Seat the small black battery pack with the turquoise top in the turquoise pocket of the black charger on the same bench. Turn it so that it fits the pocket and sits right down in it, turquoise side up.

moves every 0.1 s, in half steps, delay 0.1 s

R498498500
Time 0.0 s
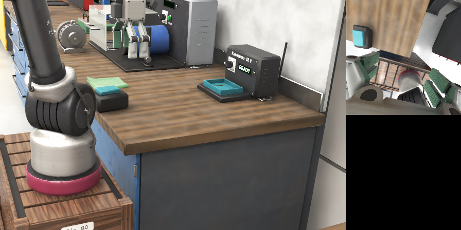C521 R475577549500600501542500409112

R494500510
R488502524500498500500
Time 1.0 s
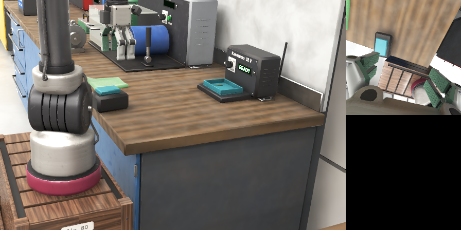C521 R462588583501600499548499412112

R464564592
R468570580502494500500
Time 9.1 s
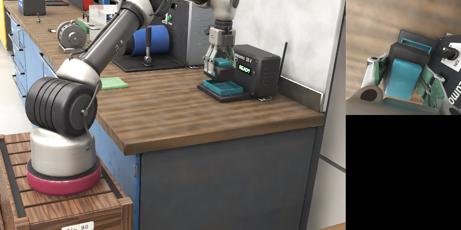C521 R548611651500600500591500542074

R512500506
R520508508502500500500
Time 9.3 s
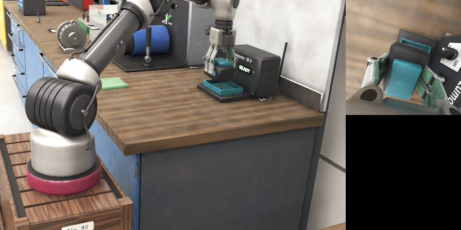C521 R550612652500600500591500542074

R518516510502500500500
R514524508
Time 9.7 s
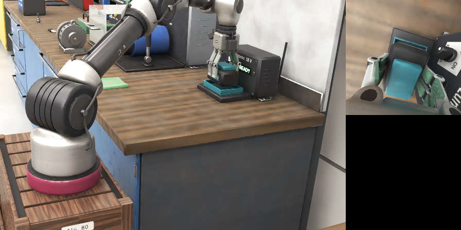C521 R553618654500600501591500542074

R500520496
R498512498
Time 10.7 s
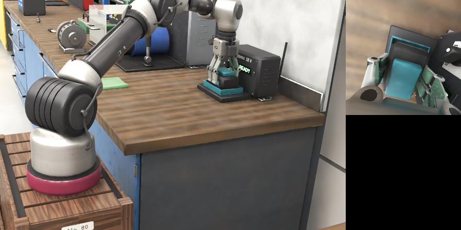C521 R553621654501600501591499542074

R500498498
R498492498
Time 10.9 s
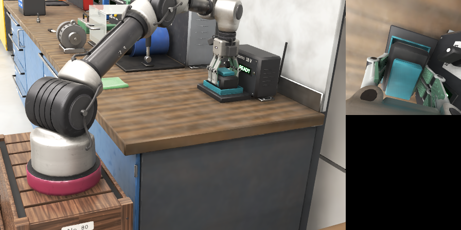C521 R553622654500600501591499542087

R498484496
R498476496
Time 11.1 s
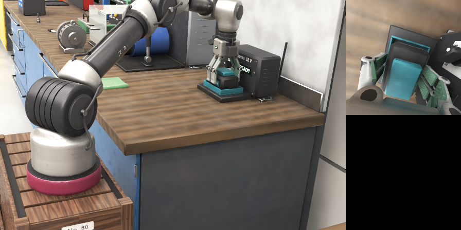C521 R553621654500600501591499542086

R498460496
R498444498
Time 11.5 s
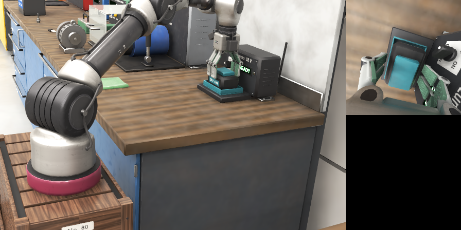C521 R553613654500600502591499542086

R476408486
R460416478
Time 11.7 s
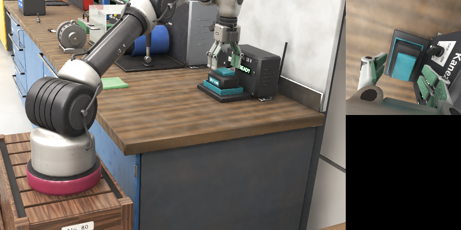C521 R552606653500600502591499542086

R444426472
R438440470
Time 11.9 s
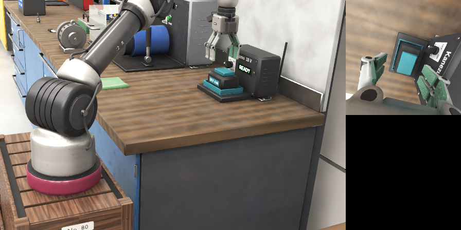C521 R548596651501600502591499541086

R440456472
R450468476
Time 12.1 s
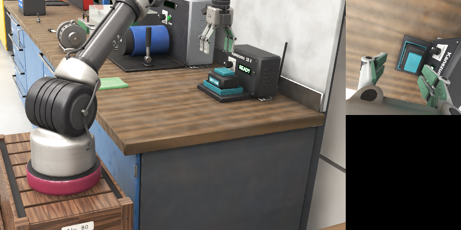C521 R541591648501600502591499542086

R464480482
R476486488
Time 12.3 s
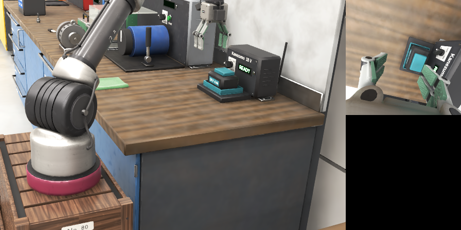C521 R538589646501600502591499542086

R488492492
hold
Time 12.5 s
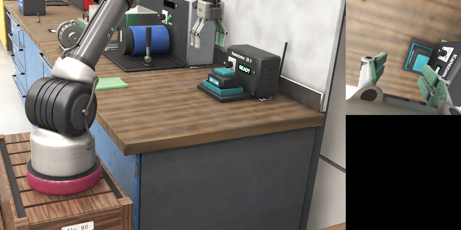C521 R535588645501600502591499542086

hold
hold
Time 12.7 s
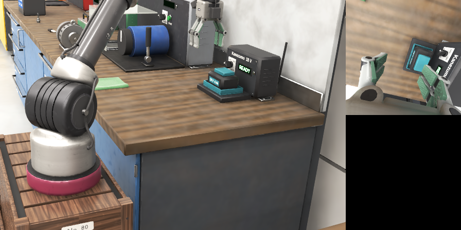C521 R535588645500600502591499542086

R498496498
hold
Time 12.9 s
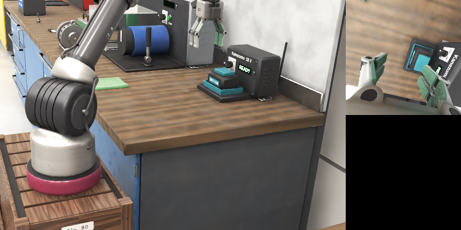C521 R535587645500600502591499542086

hold
hold
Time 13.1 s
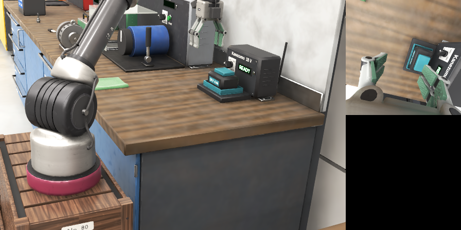C521 R535587645500600502591499542086

hold
hold
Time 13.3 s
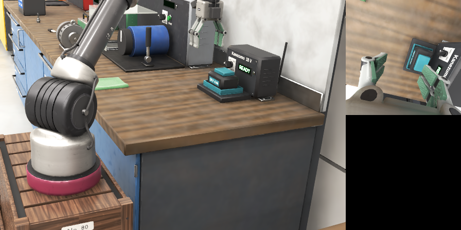C521 R535587645500600502591499542086

done
